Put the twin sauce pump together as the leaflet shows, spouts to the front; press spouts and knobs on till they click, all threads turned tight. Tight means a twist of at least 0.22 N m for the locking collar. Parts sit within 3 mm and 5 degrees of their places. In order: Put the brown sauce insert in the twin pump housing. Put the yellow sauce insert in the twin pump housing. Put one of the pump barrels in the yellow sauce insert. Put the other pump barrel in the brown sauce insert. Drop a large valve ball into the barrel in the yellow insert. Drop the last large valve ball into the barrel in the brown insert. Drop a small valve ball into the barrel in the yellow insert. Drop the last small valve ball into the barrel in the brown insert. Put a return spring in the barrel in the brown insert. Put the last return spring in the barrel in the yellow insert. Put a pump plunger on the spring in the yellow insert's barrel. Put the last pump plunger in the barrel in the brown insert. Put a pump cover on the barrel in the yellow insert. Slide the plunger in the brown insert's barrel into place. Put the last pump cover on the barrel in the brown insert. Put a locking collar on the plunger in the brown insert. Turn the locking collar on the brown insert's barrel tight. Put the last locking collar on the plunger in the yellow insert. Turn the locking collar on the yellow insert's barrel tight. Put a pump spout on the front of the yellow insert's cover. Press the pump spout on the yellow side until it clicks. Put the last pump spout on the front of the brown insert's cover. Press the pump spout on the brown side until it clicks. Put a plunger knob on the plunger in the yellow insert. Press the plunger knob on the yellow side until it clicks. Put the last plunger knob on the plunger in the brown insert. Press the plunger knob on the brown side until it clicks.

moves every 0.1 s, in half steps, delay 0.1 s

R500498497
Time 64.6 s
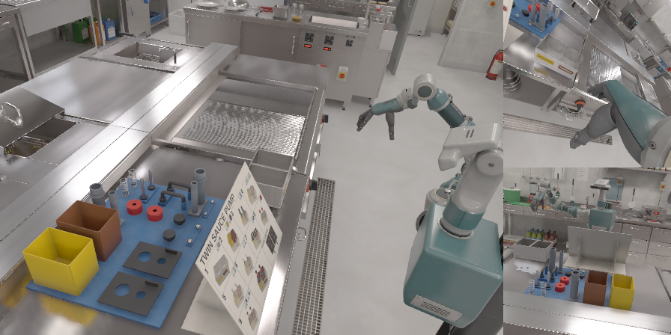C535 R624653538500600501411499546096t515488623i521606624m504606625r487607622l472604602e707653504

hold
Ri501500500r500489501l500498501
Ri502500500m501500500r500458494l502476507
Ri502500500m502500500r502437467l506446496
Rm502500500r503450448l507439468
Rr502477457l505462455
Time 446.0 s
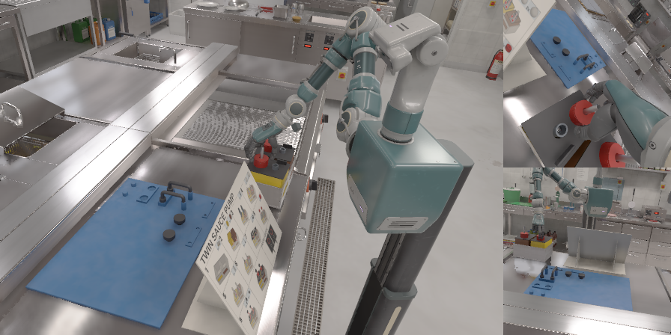C535 R522680527500600500401500484061t515508624i524584625m506584625r490540566l479539560e596568538

R497498494500472500500e558578523
R497498494500472500500
R499498496500472500500
R499500496500472500500
R497500497500470500500
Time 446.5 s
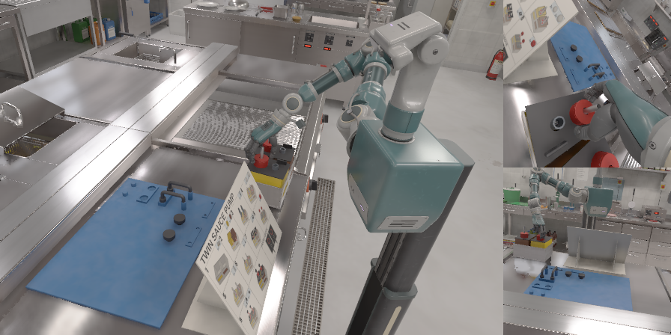C535 R523680527500600500408500460061t515508624i524584625m506584625r490540566l479539560e610585543

R499498499500444500500
R499498499499412499500e474568527
R499498499499390499500
R497500497500386500500
R497498497500386500500
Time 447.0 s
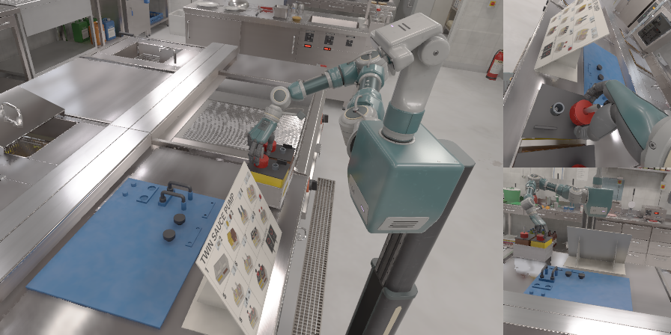C535 R523680527500600500456500410061t515508624i524584625m506584625r490540566l479539560e603602550

R500498497500386500500
R503500497500386497500
R503500497501386499500
R501500499501386499500
R501500499501388499500
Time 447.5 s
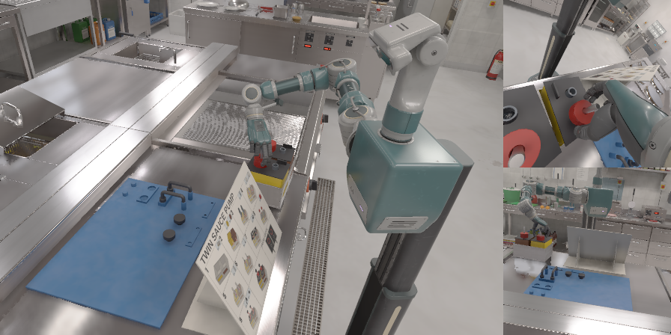C535 R522680527499600499542500409061t515508624i524584625m506584625r490540566l479539560e585609553

R501502499501388499500
R503500497501388499500t500503500i500498500m500498500
R504500499501402499500t500506500i500495500m500495500
R504500499500422500500i500495500
R503500500500454500500t500505500i500495500m500495500
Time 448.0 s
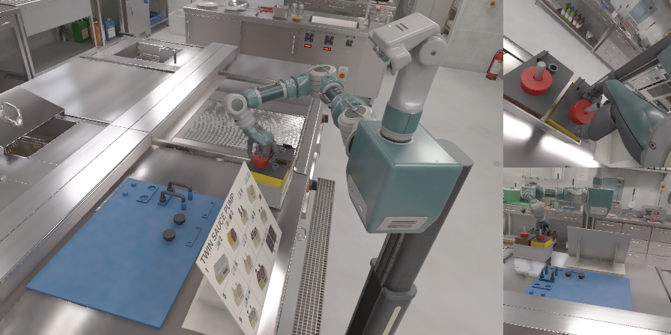C535 R522680527500600499598500483057t515511624i524582625m506582625r490540566l479539560e570616553

Rt500504500i500495500m500495500
Rt500504500i500495500m500498500
Rt500499500i500501500m500501500
R501500499501500501500t500508499i500497500m500496499r500500499l500500499
Rt501518497i499491499m500490498r500500497l500500498
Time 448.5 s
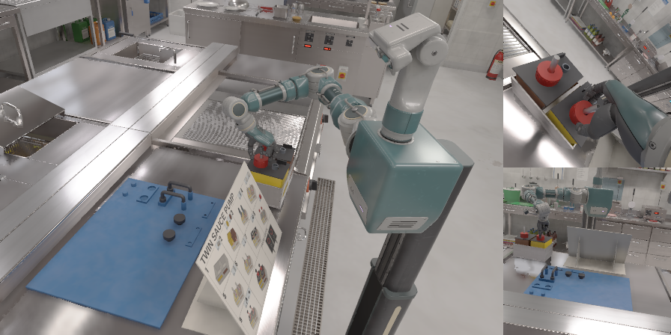C535 R522680528500600499600500503048t515515624i524578626m506578626r490540566l479539560e569616552

Rt502526494i499486497m500486496l501500497
R503500497500514500500t502524495r500500497
R503500497500538500500t502526494i499486497m500486496r500500497l501501497
R503498497500566500500r500500497
R503498497500588500500r500500497l500500498
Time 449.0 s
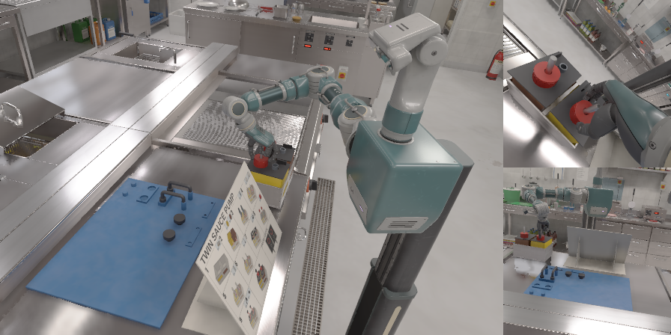C535 R522680528500600500600500492044t515517624i524576625m506577625r490540562l479539556e569616552

R503500497500602500500t503526494r500500497l500500498
R503500497500606500500
R503498497500606500500r500501498l500501498
R503498497500606500500e571472499
R503500497500608500500
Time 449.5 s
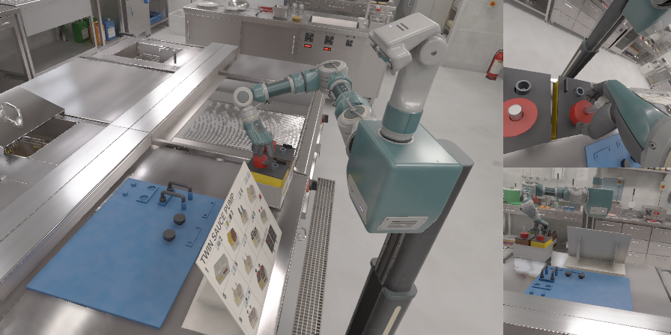C535 R522680527500600500559500419044t515517624i524576625m506577625r491540558l479540553e581610553

R503500497501608501500r499501499l500501499
R504498499501606501500
R503500497500606500500
R503500497500598500500t503526494r500501499
R503498497500582500500
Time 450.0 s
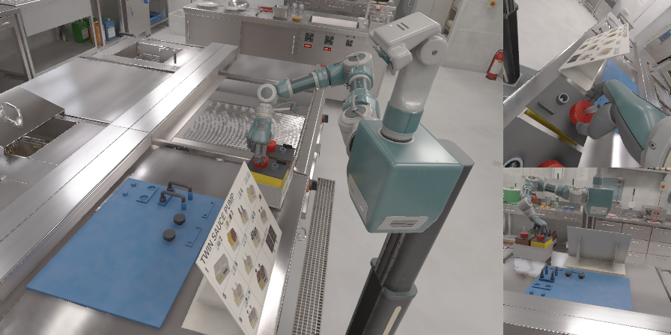C535 R522680527500600500469500405044t515517624i524576625m506576625r490541557l478541551e601601550

R501498496501554501500
R501498496501526501500
Rt507527494r500501499
hold
hold
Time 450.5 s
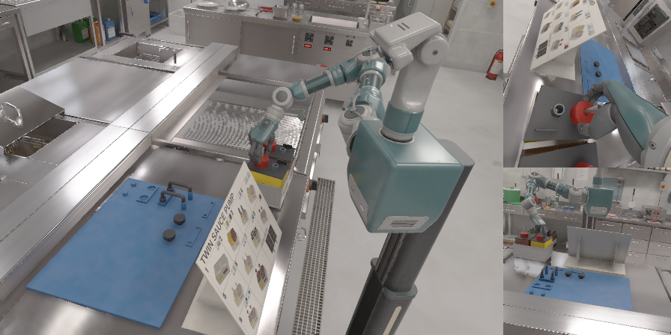C535 R523680527500600500433500426044t512517624i525575625m507577625r490542556l478541551e609595547

R499498496500514500500
R499500496500526500500
R501498496499532501500t508527494
R500498497499532501500
R499498496500522500500t511527493i497488498
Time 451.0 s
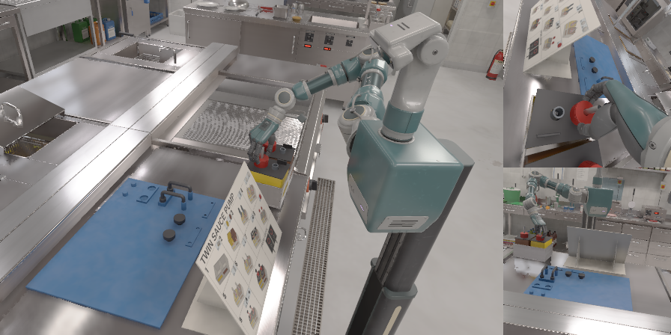C535 R523680527500600500424500435044t511517624i525575625m507577625r490543556l478541551e610592545

Rt513527493
hold
Rt515528493m498486496
Rt516525495i498491499m498487497
R500498497499494501500t515521497i498493499m499490498
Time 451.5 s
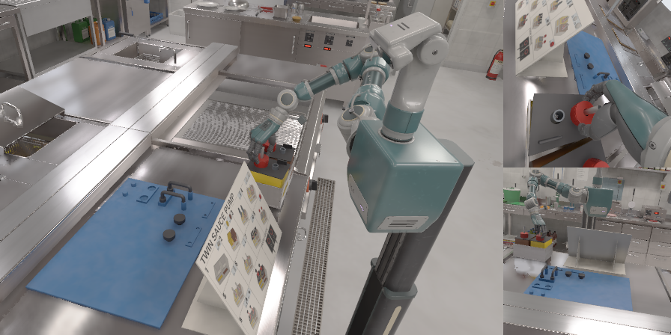C535 R523680527500600500419500442044t511517624i524574625m506577625r490543556l478541551e610590545

R500498497499486501500t513517497i498494499m499491498
R499500496500488500500t511515498i498495499m500492498
Rt509513498i498495499m499493498
R501500496500500500500t507512499m500494499
Rt507511499i499496500m500495499
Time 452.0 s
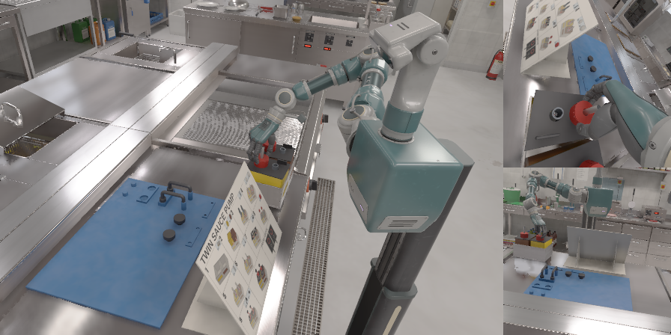C535 R523680528500600500423500436045t514515624i524575625m506576625r490543556l478541551e610592545

hold
R501500496t506510499i499497500
hold
Ri499497499m500496499
R501500496500498500500r500500501
R500498494500490500500t506509499
R497498492500482500500
R497498492500484500500
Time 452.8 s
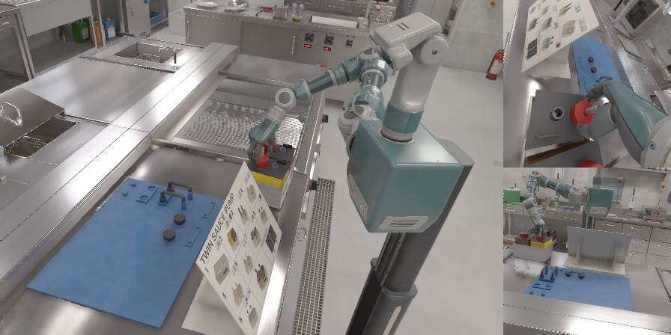C535 R523680527500600500425500433046t514515624i523576625m506577626r490543557l478541551e610593546

Rl500500501
hold
hold
R501500496500500500500
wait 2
R500498497500494500500
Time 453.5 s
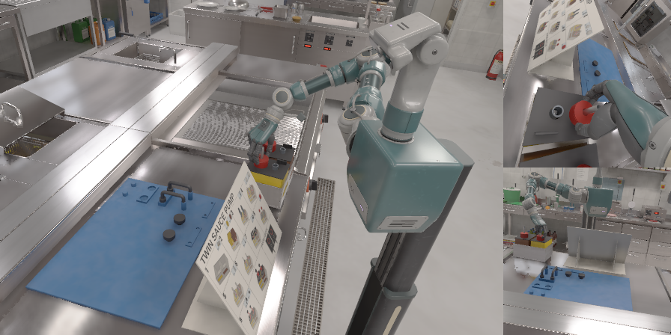C535 R522680527500600500431500428046t516515624i523576625m506576625r490543557l478541552e609595547

R499498499500490500500
R499498499500490500500
Rt501509499
hold
hold
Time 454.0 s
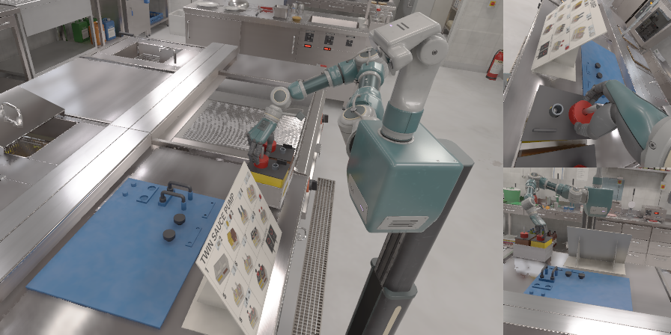C535 R522680527500600500435500424046t518515624i523576625m506576625r490543557l478541552e608596547

hold
Rt499509499i500496500
hold
R499498499
hold
Rt498509499i500496499
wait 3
R500498497500498500500
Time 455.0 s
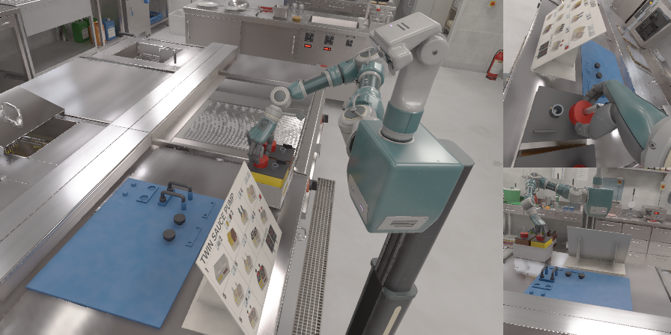C535 R522680527500600500435500424046t516515624i523576625m506576625r490543557l478541552e608596547

R500498497500494500500
R499498499500490500500
R499498499500492500500
R499498499500494500500t497509499
hold
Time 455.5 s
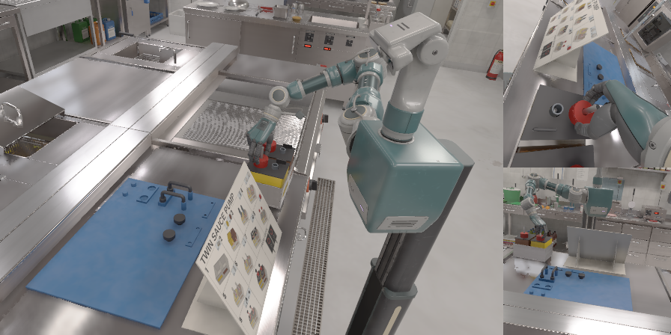C535 R522680528500600500438500421046t517515624i523576625m506576625r490543557l478541552e607597548

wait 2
Rt498504500i500498500m500498500
Rt501500500i500500501m500499500
Rt500499500i500501500m500501500
Rt500499500i500502500m500502500
Rt500498500i500502500m500503500
Rt500497500i500503500m500503500
Rt499495500i500505500m500507500r500499502l500499502
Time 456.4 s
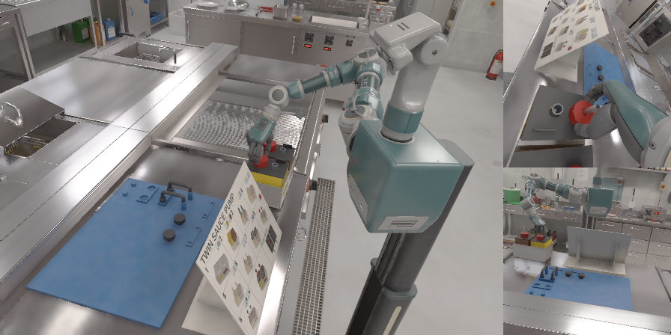C535 R522680528500600500439500420051t517513625i523579626m506579626r490543557l478541552e607597548

Rt499497500r500498506l501497503
Rt499498500i500503500l501498504
hold
Rt499500500r500500502l500500502
Rr500500502l500500502
hold
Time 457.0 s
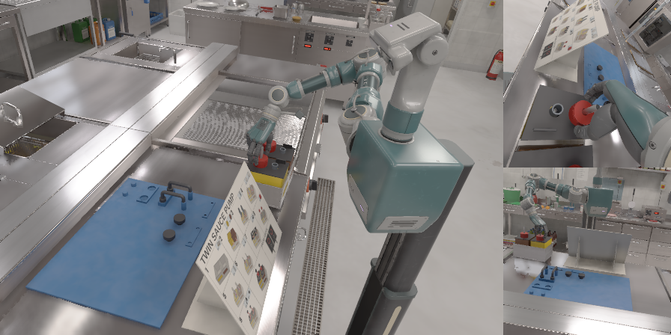C535 R522680528500600500440500420060t515509625i523584626m506585626r490541564l479539557e607597548

Rr500500502l500500502
hold
R500488497r500499501
R500468497
R500440497
R500414497
R482416493500498500500t500505500i500495500m500494500
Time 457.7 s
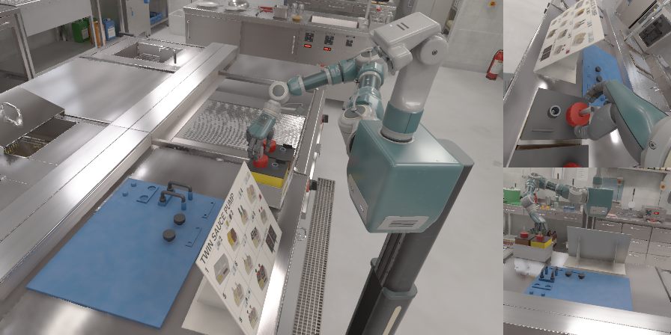C535 R522674528500600500440500420060t515509625i523584626m506585626r490540566l478539559e608596547

R446442490500492500500t500511500i500490500m500489500
R412474484500488500500t500511500i500489500m500488500
R392494485500486500500t500511500i500488500m500487500
R389504482500484500500t500509500i500494500m500494500
R391510481500484500500t500503500i500495500m500495500
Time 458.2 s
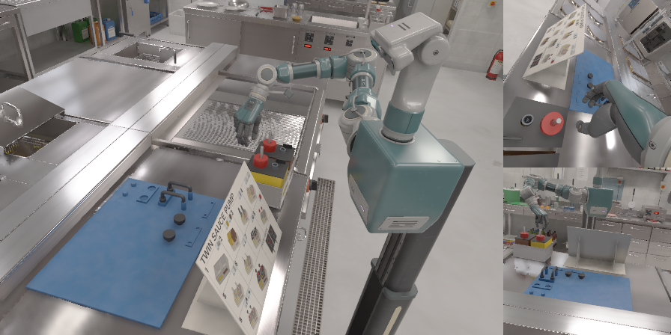C535 R504661525500600500447500415033t515522625i524570626m506569626r490540566l478539559e591603552

R395514479500484500500t500504500
R396518480500486500500t500503499i500496499m500496499
R398522482501486501500t500502500i500499500m500499500
R398528482501484501500
R399534483500484503500i500501500
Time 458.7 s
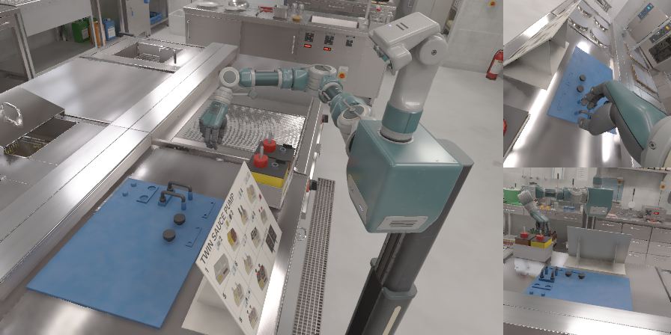C535 R479665522501600500457500410023t515527624i523565625m506565625r490540566l478539559e566616552

R402542483500486503500
R409552484501488501500e396540449
R418562484501488501500
R431570488501490501500
R449582490501492501500
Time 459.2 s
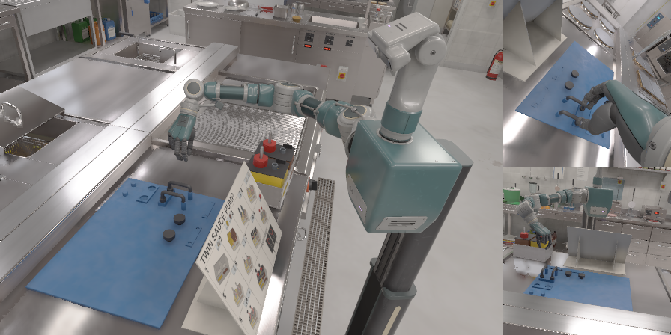C535 R454677518500600499469499405024t515527625i524566625m506566626r490540566l478539559e539629540

R467578493501494501500
R484566496
R496542499
R503520497
R503504497
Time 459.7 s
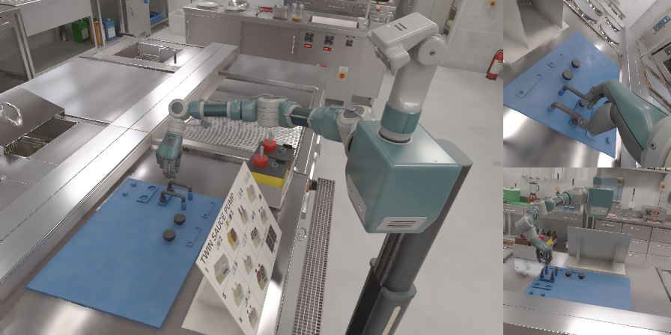C535 R445695517500600500473500404024t515527625i524566625m506566626r490540566l478539559e528637530

hold
hold
hold
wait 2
R506498497
R508498497
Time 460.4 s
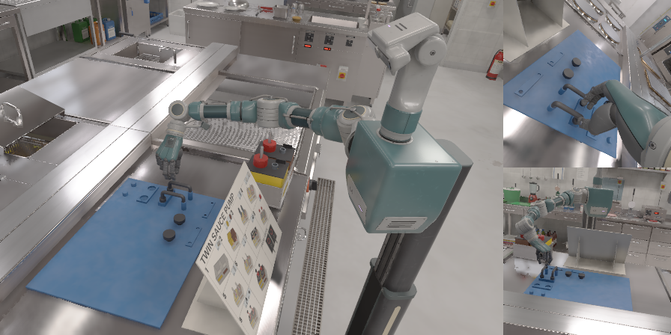C535 R445696517500600500473500404024t515527625i524566625m506566626r490540566l478539559e528637530

hold
hold
hold
R501510499
R503524500501498501500
R503532500
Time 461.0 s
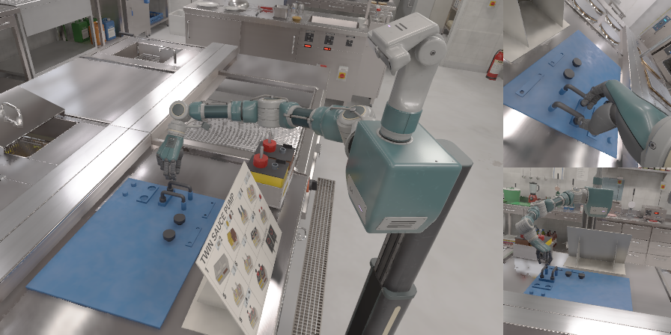C535 R445696517500600500473500404024t515527625i524566625m506566626r490540566l478539559e528637530

R503528497
R503524497
R504518499
hold
hold
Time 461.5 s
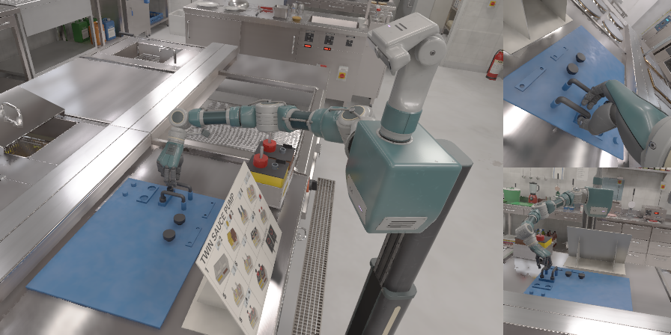C535 R445703517499600500474500403024t515527625i524566625m506566626r490540566l478539559e527640528

hold
Rt500506499i500496500m500494499
hold
Rt500506500i500495500m500494500
Ri500495500m500496500
Rt500503500i500495500m500495500
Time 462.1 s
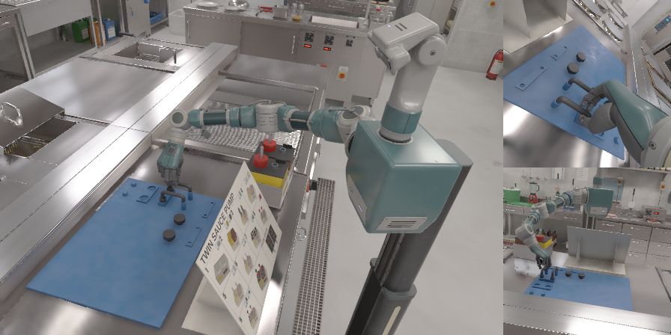C535 R445704517499600500474500403013t515533624i524562625m506560625r490540566l478539559e527641528

Ri500495500m501500500
Rt499500500i500495500
Rt500505498i500498499m500497498
Rt501513496i499496498m499492497r500501498l501500499
Rt503521493i498493497m499490496r500500497l501501497
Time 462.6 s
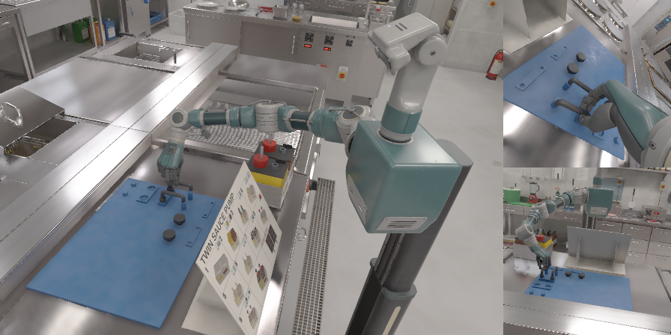C535 R445704517499600500474500403010t515533625i524557626m507559625r490540566l478539559e527641528

Rt503521493i498491497
Rm499490496r500500497l501500497
Rt502519493i498490496r500500497l500500498
Rl500500498
Rm500490495r500500497l500500498
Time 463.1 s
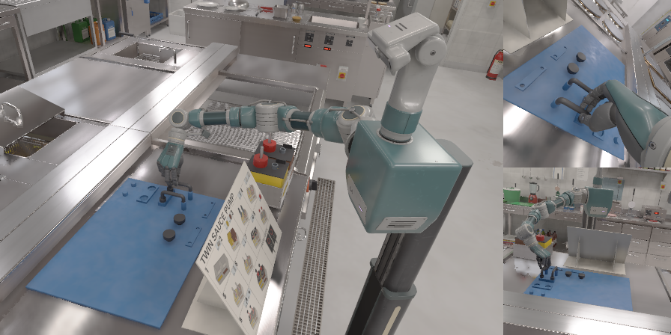C535 R445704517499600500474500403007t515536624i523557625m505558626r491540561l479540555e527641528

R503488497
R503468497r500501497l500501498
R507438496e509472517
R514412491e517462528
R529400484500502500500r499501499l500501499e532460539
